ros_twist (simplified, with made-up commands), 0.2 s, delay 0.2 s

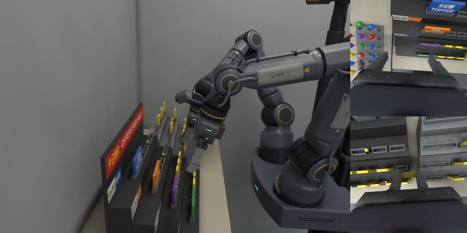R 458 -61 158, 34 -1 -94, 0 -100 1, 35. L 424 333 274, 34 0 -94, 0 -100 0, 107. Base. Camera 421 1008 620, 7 -94 -33, -100 -8 2

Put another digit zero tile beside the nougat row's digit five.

right_twist: {linear: {x: 0.014, y: 0.021, z: -0.040}, angular: {x: 0.00, y: 0.00, z: 0.00}}
right_gripper: {position: 0.027}
left_twist: {linear: {x: 0.000, y: 0.000, z: 0.000}, angular: {x: 0.00, y: 0.00, z: 0.00}}
left_gripper: {position: 0.107}
cmd_vel: {linear: {x: 0.000, y: 0.000}, angular: {z: 0.00}}
